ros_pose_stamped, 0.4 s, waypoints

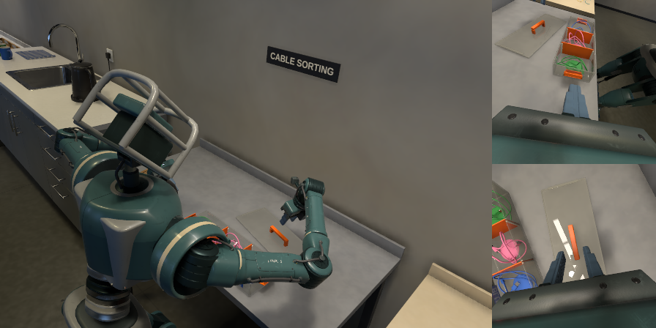R 569 -99 120, 9 43 -90, 98 -20 0, 34. L 359 309 129, 1 -84 -55, -100 0 -1, 0. Base. Camera -323 -706 917, 64 60 -48, 71 -70 7
right_pose: {position: {x: 0.5691, y: -0.0990, z: 0.1200}, orientation: {x: -0.755, y: -0.615, z: -0.176, w: 0.142}}
right_gripper: {position: 0.0343}
left_pose: {position: {x: 0.3593, y: 0.3086, z: 0.1291}, orientation: {x: 0.622, y: -0.622, z: 0.338, w: 0.333}}
left_gripper: {position: 0.0000}
base: {forward: 0.0000, left: 0.0000, turn_left: 0.000}

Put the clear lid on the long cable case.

right_pose: {position: {x: 0.5729, y: -0.0640, z: 0.0264}, orientation: {x: -0.758, y: -0.612, z: -0.177, w: 0.143}}
left_pose: {position: {x: 0.3591, y: 0.3083, z: 0.1290}, orientation: {x: 0.623, y: -0.623, z: 0.337, w: 0.333}}
left_gripper: {position: 0.0002}
base: {forward: 0.0002, left: 0.0001, turn_left: 0.000}
